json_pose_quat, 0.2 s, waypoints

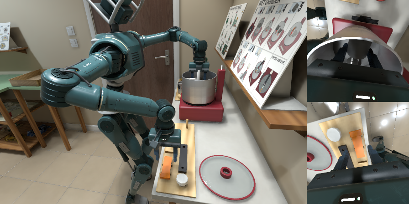R 283 -456 79, 0 -1 -100, -99 12 0, 56. L 476 30 195, 0 1 -100, 98 -20 0, 57. Base. Camera 306 -905 551, -11 88 -45, 99 8 -7
{"right": {"position": [0.283, -0.456, 0.079], "rotation": [0.002, 0.664, -0.748, 0.003], "gripper": 0.056}, "left": {"position": [0.476, 0.030, 0.195], "rotation": [0.001, -0.773, -0.634, -0.003], "gripper": 0.057}, "base": [0.000, 0.000, 0.000]}

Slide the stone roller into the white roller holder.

{"left": {"position": [0.475, 0.030, 0.191], "rotation": [0.001, -0.770, -0.638, -0.003], "gripper": 0.047}}
